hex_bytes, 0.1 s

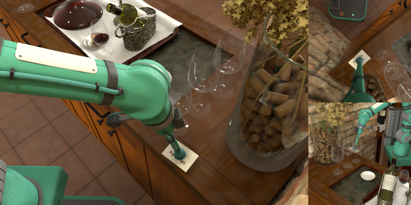R 38 633 295, 24 97 5, -21 0 98, 0. Camera 680, -4 80 60, 100 5 0

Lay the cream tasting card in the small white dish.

8368157BF800800800FFF
